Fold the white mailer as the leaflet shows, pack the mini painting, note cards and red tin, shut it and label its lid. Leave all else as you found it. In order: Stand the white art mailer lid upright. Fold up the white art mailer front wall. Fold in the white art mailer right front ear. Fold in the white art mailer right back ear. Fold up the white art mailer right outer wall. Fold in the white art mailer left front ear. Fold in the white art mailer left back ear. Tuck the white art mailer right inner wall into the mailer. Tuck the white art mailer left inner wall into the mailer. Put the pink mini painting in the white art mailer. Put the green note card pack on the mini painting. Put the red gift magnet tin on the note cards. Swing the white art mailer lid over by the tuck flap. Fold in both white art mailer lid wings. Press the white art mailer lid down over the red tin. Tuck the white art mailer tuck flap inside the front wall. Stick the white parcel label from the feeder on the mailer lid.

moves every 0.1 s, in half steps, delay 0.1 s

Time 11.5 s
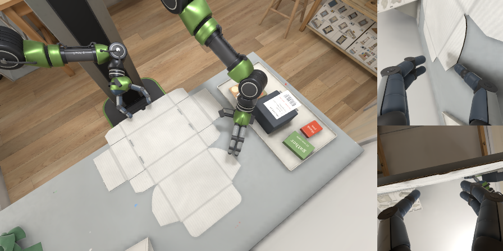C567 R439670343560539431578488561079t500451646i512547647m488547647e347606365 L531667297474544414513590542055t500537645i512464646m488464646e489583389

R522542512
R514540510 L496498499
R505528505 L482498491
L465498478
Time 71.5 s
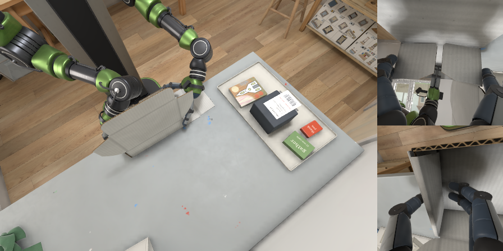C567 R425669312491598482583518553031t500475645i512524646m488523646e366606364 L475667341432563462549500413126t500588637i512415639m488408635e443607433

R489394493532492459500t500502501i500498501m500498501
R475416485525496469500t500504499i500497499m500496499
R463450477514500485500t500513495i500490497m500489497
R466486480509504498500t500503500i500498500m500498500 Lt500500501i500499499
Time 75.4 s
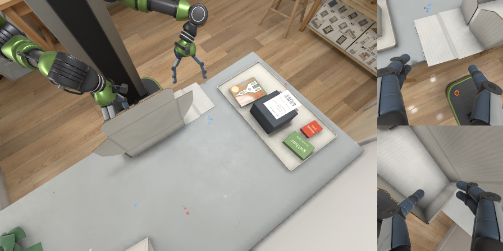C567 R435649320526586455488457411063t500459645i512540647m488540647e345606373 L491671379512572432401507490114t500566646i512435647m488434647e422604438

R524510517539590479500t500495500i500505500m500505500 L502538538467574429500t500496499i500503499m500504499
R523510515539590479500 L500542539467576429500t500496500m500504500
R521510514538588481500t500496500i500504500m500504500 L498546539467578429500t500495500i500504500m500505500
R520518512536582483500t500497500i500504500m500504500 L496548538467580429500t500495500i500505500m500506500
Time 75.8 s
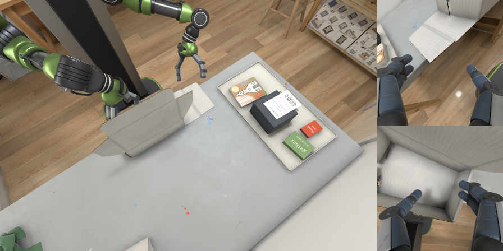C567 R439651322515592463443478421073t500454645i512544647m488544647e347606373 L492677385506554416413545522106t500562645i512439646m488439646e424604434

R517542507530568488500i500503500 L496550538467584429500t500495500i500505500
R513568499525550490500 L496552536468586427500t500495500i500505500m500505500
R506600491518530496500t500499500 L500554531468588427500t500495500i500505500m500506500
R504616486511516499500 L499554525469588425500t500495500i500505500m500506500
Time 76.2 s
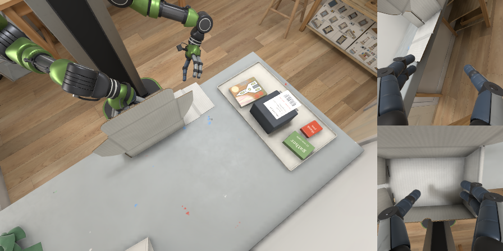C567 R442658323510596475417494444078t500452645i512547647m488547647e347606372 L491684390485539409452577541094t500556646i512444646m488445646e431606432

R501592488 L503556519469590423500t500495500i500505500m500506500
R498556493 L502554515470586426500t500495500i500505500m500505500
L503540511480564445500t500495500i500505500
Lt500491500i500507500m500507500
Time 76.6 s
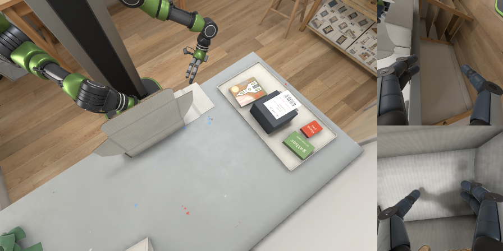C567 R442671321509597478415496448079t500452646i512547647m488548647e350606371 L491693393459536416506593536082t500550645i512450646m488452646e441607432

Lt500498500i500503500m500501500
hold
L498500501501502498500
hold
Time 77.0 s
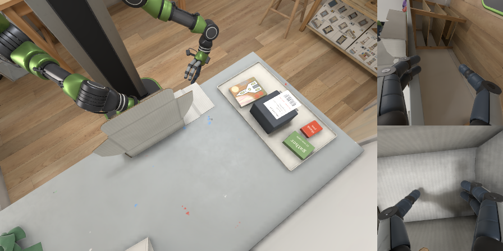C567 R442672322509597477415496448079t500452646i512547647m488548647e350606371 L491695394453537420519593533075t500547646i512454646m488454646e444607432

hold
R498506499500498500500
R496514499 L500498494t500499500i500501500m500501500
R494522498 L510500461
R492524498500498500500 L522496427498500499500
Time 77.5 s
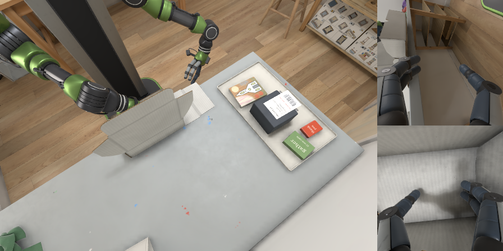C567 R442673321509597478415495447079t500452646i512547647m488548647e350606371 L491695393453538420519593533076t500547645i512454646m488454646e444607432

R494518498 L519468422494506500500t500495500i500504500m500504500
L510434434487516503500t500497500i500503500m500503500
R496516501 L497404451483528502500t500493500i500505500m500505500
L486388459481538501500t500499500i500502500m500502500
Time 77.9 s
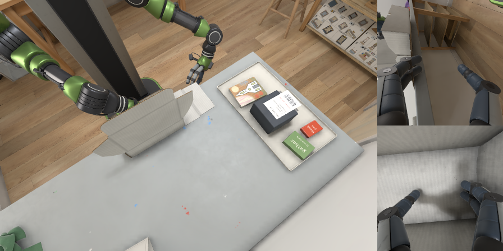C567 R442674321510597478416496447079t500451645i512547647m488548647e350606371 L494689383449535421520594528069t500544645i512457646m488457646e447606432

L478382459481550495500i500501500
L474382451480560490500t500501500i500501500m500499501
L474390437486568484500t500499500
L474400420493568479500t500499500m500500501
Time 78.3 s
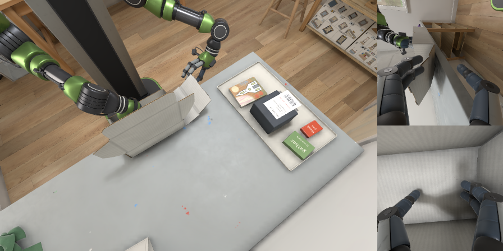C567 R442674321510597478415496447079t500451645i512547647m488548647e350606371 L490672376431529434528595513065t500542645i512459646m488461646e446607432

Rt500500501 L474416404501550482500t500496500i500503500m500502500
Rm500499500 L471430393508526488500t500492499i500506500m500506499
L471448386510498492500t500486498i500511499m500510498
Rt500499501m500499500 L469462386512480495500t500485497i500512498m500511498
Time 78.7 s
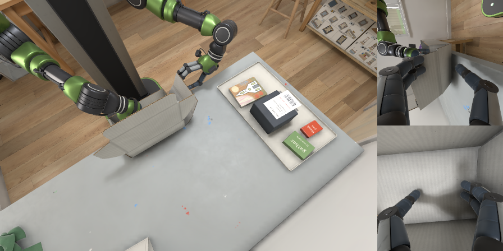C567 R442674321510597478415497447079t500452645i512547647m488548646e350606371 L486659362420537453539592505056t500537645i512463646m488466646e450606429

L466478404507478496500t500502501i500501500m500497501
L460490427502484494500t500504502i500499501m500495502
L456500449496492493500t500506502m500492503
L455504459494496490500t500501500
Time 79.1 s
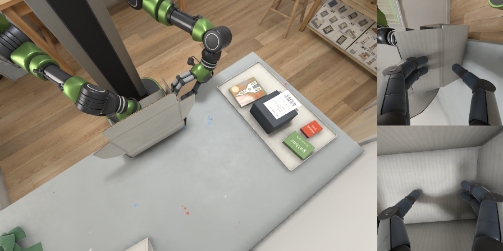C567 R442674321511597478415497447079t500451646i512547647m488548646e350606371 L481656348425541448541590512048t500533645i512468646m488468646e449606428

Rm500499501 L461506469501496482500
L467506477510494470500m500499500
L472506482521492460500i500499501m500502499
L475506487527490453500i500499501
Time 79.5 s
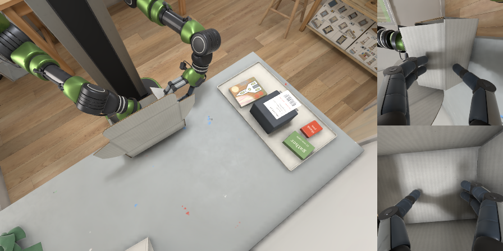C567 R442674321511597478415497447079t500452646i512547647m488548646e350606371 L476657343431550447550585515049t500533645i512469646m488465648e446607430

L480508490528490450500t500496500i500502500m500504499
L481510493528490450500t500492499i500505500m500506499
L483512493528490450500t500490498i500508499m500508499
R495512503t500497500i500502500m500501501 L485514494527490453500t500502500i500499500m500499500
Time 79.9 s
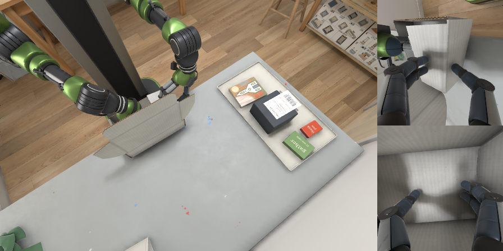C567 R442674321511597478415497447079t500451646i512547647m488548646e350606371 L473659342449573453569567529043t500530645i512470646m488470646e442607434

R493490502t500496500 L489512495522492466500t500504501i500498501m500497501
R491460502 L493508496515494477500m500497501
R489426501m500502501 L493512496515494477500
R487396501t500499500m500501500 L490516499519494468500
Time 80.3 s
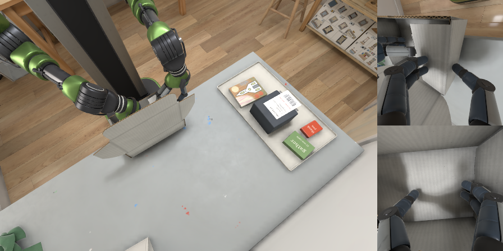C567 R441671321509597478416496447083t500448646i512549647m488549647e349607371 L472661341465585461578550539047t500533646i512468647m488469647e443607435

R482384504500500500500t500501500m500501499 L487522501526492459500t500494499i500505499m500504499
R477386500t500503500i500499500m500498499 L487524501529492454500m500505499
R462408481t500507500i500495500m500497500 L492526500529490454500t500494499
R442436461498500499500t500502500i500497500m500498500 L492530498529490454500
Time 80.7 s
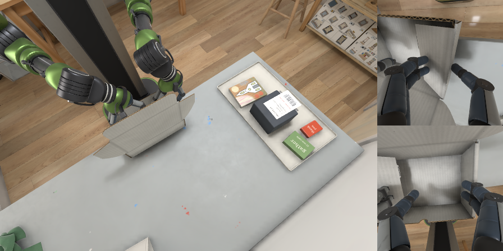C567 R438654321510597478416496446082t500449646i512549647m488549647e347606373 L471664341485595472584527547041t500530645i512470646m488473646e444607433

R426458445t500504500i500496500m500496500 L494534498535492454500t500495500i500505500m500503500
R417468438496500499500t500512499i500490499m500489499 L494534498542492453500
R414472435496500499500t500502500i500499500m500499500 L496532499543492458500i500505500m500503500
R417474438494500500500t500510499i500492500m500492500 L498526499539494463500t500495499i500504500m500504500
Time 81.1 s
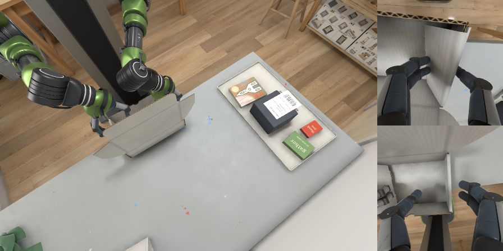C567 R428647313511597477416496446067t500458646i512542646m488542647e346606375 L471669341510599490584497554035t500527645i512474646m488475646e445606424

R439482457496500501500t500496500i500504500m500503500 L501518502528496474500t500494498i500504499m500505499
R465488476 Lt500492498i500504499m500505499
Rt500494500m500504500 L505504505t500492498i500504499m500505499
L507502506t500492498i500504500m500505499
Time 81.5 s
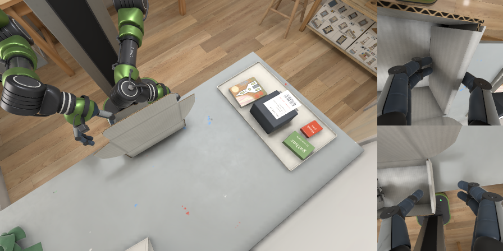C567 R419644306511596475416496446069t500457645i512543647m488543647e347606378 L471672341523597505581478554029t500524644i512477645m488479645e444605414

L507500506501500498500t500492498i500505499m500506499
L507500506t500492498i500507499m500508498
L507500506t500491498i500508499m500509498
L507500506i500508498
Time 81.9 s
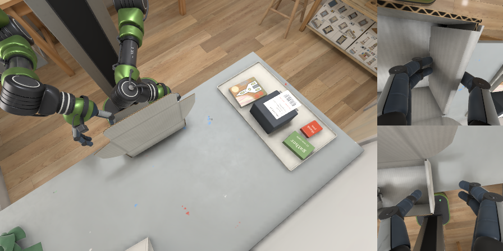C567 R418644305510596475416495446072t500455645i512544646m488544647e347606378 L472671342524597505581477554026t500522644i512478646m488479646e444605414

L509500506502498499500t500489497i500509498m500510498
L507498506t500488496i500510497m500511497
L505498505t500488496m500512497
Lt500487495i500511497m500513496
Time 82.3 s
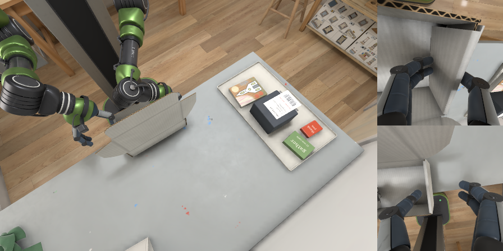C567 R418644305510596475416495446072t500455645i512544646m488544647e347606378 L473671342524597506581476554024t500521644i512479646m488480646e444605414

Lt500486495i500511497
Lt500485495i500512497m500514496
Lt500484494m500514495
Lt500483494i500513496m500515495
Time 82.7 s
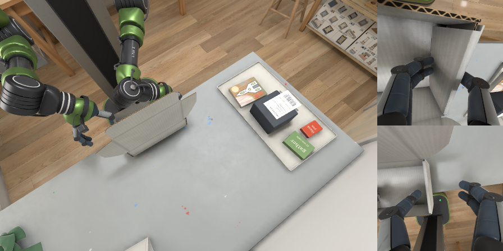C567 R418644305510596475416495446072t500455645i512544646m488544647e347606378 L474671343524597506581476554022t500520644i512481646m488481646e444605414

Lt500483493i500513496m500515495
Lt500483493i500514495m500515494
Lt500484494i500514495m500516494
hold
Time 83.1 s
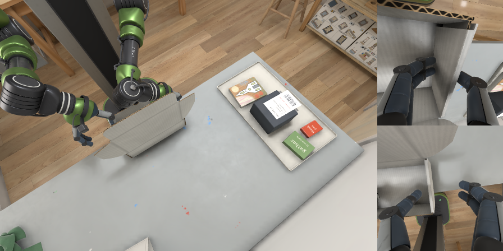C567 R418644305510596475416495446072t500455645i512544646m488544647e347606378 L474671343525597506581476554010t500513642i512485645m488486645e444605414

Li500511496m500513495
L502500499t500489496
L515500481i500511496m500513495
L529500462t500488495
L540498445500498500500
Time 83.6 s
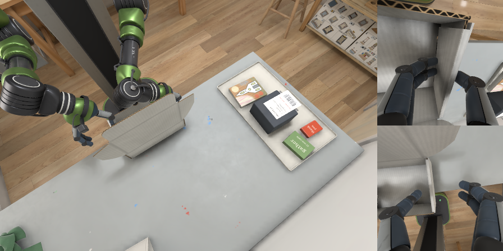C567 R418644305510596475416495446072t500455645i512544646m488544647e347606378 L474672342525597506581476554005t500511642i512488644m488488644e444605414

L545498435500496500500t500486494i500512495m500515494
L547496434t500483492i500514494m500518493
L547496434498496499500t500481491i500516493m500519492
L547496434498496499500t500480490i500517493m500520491
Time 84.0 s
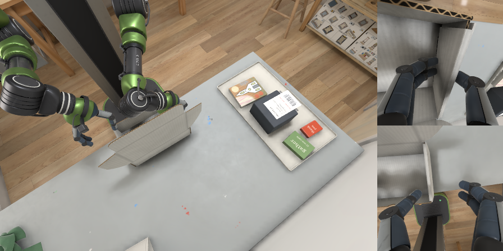C567 R418644305510596475416495446072t500455645i512544646m488544647e347606378 L481672333524597507580476555005t500511642i512489644m488489644e446602403

L547496434t500479489i500518492m500521490
L547498432501496498500
L545498435501496498500
L533498453
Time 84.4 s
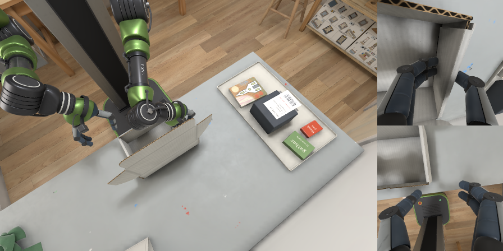C567 R418644305510596475416495446072t500455645i512544646m488544647e347606378 L488671322524597507579476556004t500511642i512490645m488489644e450597391

hold
hold
hold
hold
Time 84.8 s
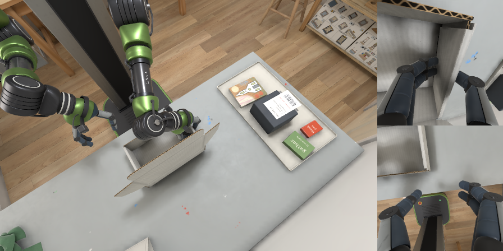C567 R418644305510596475416495446072t500455645i512544646m488544647e347606378 L492671316524597508578476557004t500511642i512490645m488489644e452592382

L499498502
hold
B506505500
B516515500
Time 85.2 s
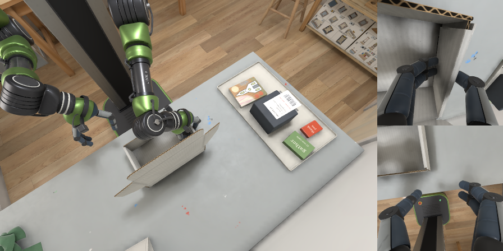C567 R418644305510596475416495446072t500455645i512544646m488544647e347606378 L492671316524597507578476557004t500511642i512490645m488489644e452592382

B528525500
L510504501 B536533500
B543538500
Lt500482492i500512495m500515493 B545541499
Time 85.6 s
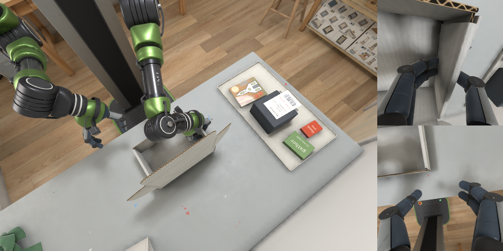C567 R431644303511596475416495446072t500455645i512544646m488544647e360606375 L505671314525597507578476557004t500512643i512491644m488491644e465592379

Lt500484493i500510496m500514494 B544540499
R493498502 Lt500481491i500512495m500516493 B538535500
Lt500478488i500514493m500518491 B530527500
Lt500476487i500516492m500519490 B519518500
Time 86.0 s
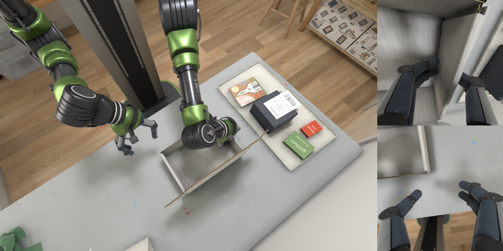C567 R456644297510596475416495447072t500455645i512544646m488544647e383606370 L530672308524597507578476557004t500512643i512491644m488491644e489592374

Lt500478488i500515493m500518491 B509508500
Lt500483492i500510496m500514494
Lt500484493
hold
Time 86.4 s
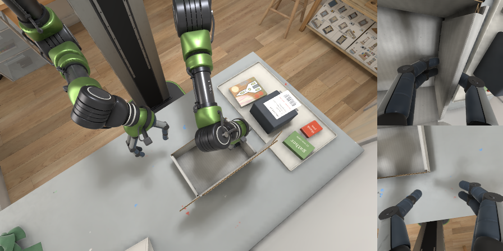C567 R462644296510596475416495447072t500455645i512544646m488544647e390606369 L536671307524597507578476557004t500512643i512491644m488491644e495592373

hold
hold
hold
hold
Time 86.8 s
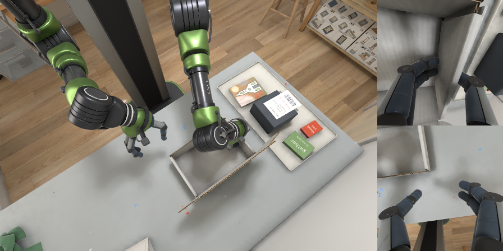C567 R462644296510596475416495447072t500455645i512544646m488544647e390606368 L536671306525597508578476557004t500512644i512491644m488491644e495592372

hold
hold
hold
hold
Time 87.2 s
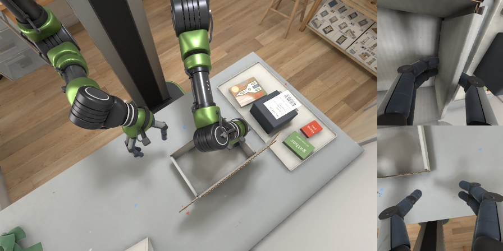C567 R462644296510596475416495447072t500455645i512544646m488544647e390606368 L536671307525597507578476557004t500512644i512491644m488491644e495592373

hold
Lt500491496i500505498m500507497
Lt500501500i500501500m500501500
Lt500502500i500499500m500499500
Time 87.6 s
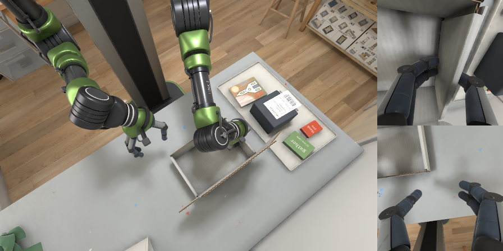C567 R462644296510596475416495447072t500455645i512544646m488544647e390606368 L536671306525597507578476557005t500512644i512491644m488491644e495592373

Lt500503500i500497500m500497500
Lt500503500i500496500m500496500
Lt500508500i500490500m500490500
Lt500510500i500489501m500489501
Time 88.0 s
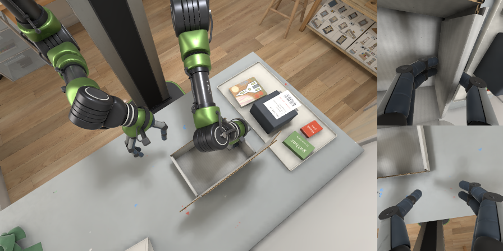C567 R462644296510596475416495447072t500455645i512544646m488544647e390606368 L536671307525597508578476557011t500516644i512488645m488488645e495592373

Lt500507501i500490502m500490502
Lt500504501
Li500497501m500497501
hold
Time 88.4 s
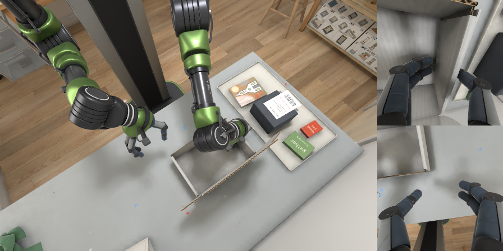C567 R462644296510596475416495447072t500455645i512544646m488544647e390606368 L536671307525597508578475557031t500525645i512477646m488477646e495592372

Li500499500m500499500
Li500499500
hold
hold
hold
hold
L501498504
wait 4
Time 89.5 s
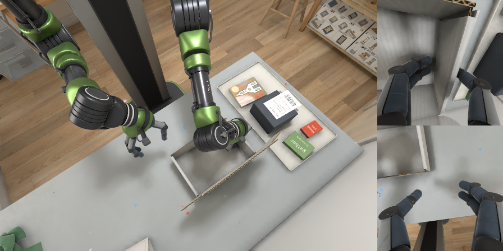C567 R462644296510596475416495447072t500455645i512544646m488544647e390606368 L536671307525597508578475557033t500525645i512476647m488476646e495592373

R497496487487474503500t500501500i500499500m500499500 L501466502493500517500i500501500
R493494471472448505500m500500499 L502432507487502534500
R491492458461428508500t500506500i500496500m500496500 L506400510479504548500t500496499i500503499m500503499
R492492454458418509500t500503500m500497500 L508394515478504550500t500497500i500503500m500503500
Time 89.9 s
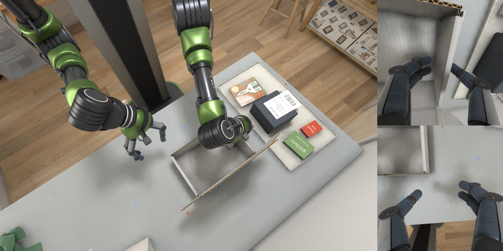C567 R461644293513594469425489435071t500455645i512544646m488543646e391606368 L536666307515599504580485558032t500525645i512476646m488476646e496594376

R492492452458414511500t500508500i500494500m500494500 L521416522483504539500t500494499i500505499m500505499
R493492448458412511500t500501500i500498500m500498500 L532450527t500485495i500512497m500512497
R494492447458412511500t500505500i500497500m500497500 L531486525t500498500i500502500m500502500
R494492447458412511500t500501500i500499500m500499500 L521510516t500491497i500507498m500507498
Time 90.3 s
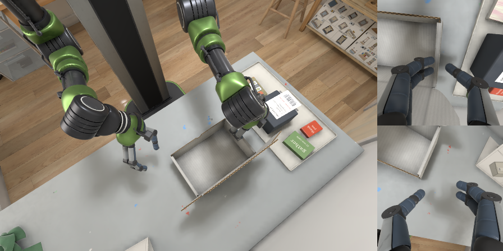C567 R460642285526586457461468414061t500461645i512539646m488539646e393606365 L539654310496600495582507557015t500515643i512484645m488483645e499598384

R494492447458414511500t500499500 L509518506t500508503i500495502m500495502
R494490447458412511500t500501500 L501520502
R494490445458412511500t500500501i500498500m500498500 L499518502
R496488445458412511500t500502500i500497500m500497500 L499516502i500497501
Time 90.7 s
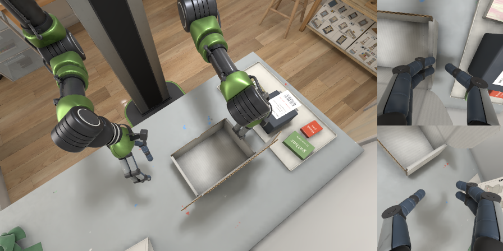C567 R460641276543578454504447415059t500462645i512539646m488538646e396607361 L540656311495600495582507557021t500520645i512482646m488481646e500598386

R496490445459412512500t500505500i500496500m500496500 L499514502
R495490443461412514500t500502500 L499506502i500497501m500497501
R495488443465410515500t500505499i500497500m500497500 L499480502i500496501
R493486442470410519500t500509498i500493499m500493499 L501452504t500503500i500492502m500493502
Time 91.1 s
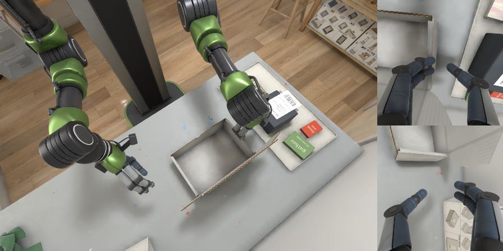C567 R460640267559571462543433440053t500465646i512535646m488535647e399606355 L541657311495600494582508557023t500522645i512482645m488482646e500598385

R495480443475408522500t500502500i500499500m500499500 L501446513499500498500i500492501m500492501
R491476448481412524500t500498500i500499500 L504458524499502498500t500504500m500495500
R493480463488436520500t500495501i500502501 L505480535497502495500t500504500m500497500
R495488480494462513500m500501500 L507492537t500504500i500497500m500497500
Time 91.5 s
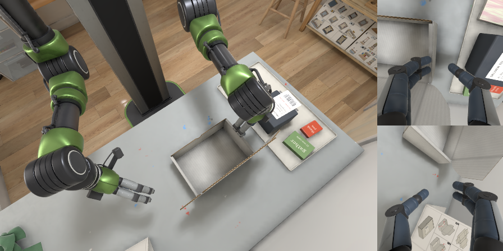C567 R459637258565574483571433477048t500468645i512532646m488533646e404605343 L541650313496600494582507556034t500525645i512474647m488474647e500599387

L509496536497502495500t500505500i500496500m500496500
L508496538
L509496536497504495500t500506500i500495500m500495500
L507496537t500504500i500497500
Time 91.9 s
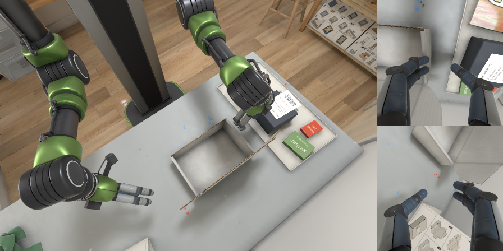C567 R459636257563577489576436486050t500466645i512534647m488533646e406604338 L542650318498600493583506555042t500530645i512471647m488471647e499601392

L507496535497504495500t500506500i500494500m500494500
L507498537t500503500i500496500m500496500
L509498536497502495500t500506500i500494500m500494500
L508498538497502495500t500503500m500496500
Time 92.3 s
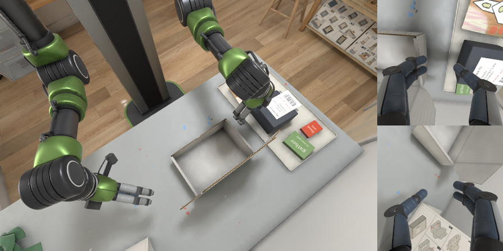C567 R459636257563577489576436486050t500466645i512534647m488533646e406604338 L543649323500600492584505554053t500535645i512466647m488466647e497603398

L508498538t500507500i500493500m500493500
L507498537497504497500t500503500i500496500m500496500
L507498535497504497500t500507500i500493500m500493500
L507498537t500504500i500497500m500496500
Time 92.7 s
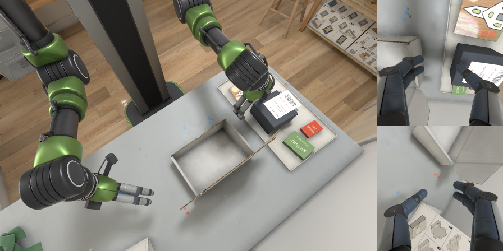C567 R459636257563577489576436486050t500466645i512534647m488533646e406604338 L545649329502599490585504552064t500541645i512460647m488460647e496604403

L507498535497502495500t500507500i500493500m500493500
L507500537t500504500i500496500m500496500
L509500536497502495500t500507500i500493500m500493500
L508500538t500504500i500496500m500496500
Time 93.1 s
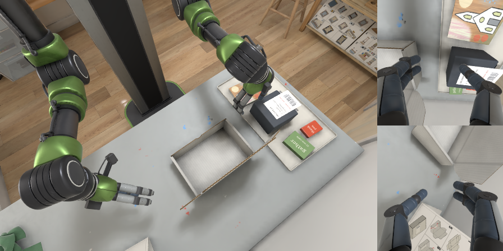C567 R459636257563577489576436486050t500466645i512534647m488533646e406604338 L546649334503599489586503551076t500547645i512454647m488454647e494605408

L508500538497504497500t500507500i500493500m500493500
L507502537497504497500t500504500i500496500m500496500
L507502537497504497500t500507500i500493500m500493500
L507502537497502497500t500504500m500496500
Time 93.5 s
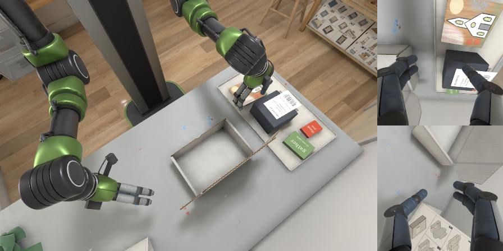C567 R459636257563577489576436486050t500466645i512534647m488533646e406604338 L547649339505599487587502550089t500553646i512448647m488448647e492606414

L507502535497502497500t500506500i500493500m500493500
R499498502 L507502535497502497500
L507504535497502497500t500506500i500494500m500494500
L507504537497502497500t500505500
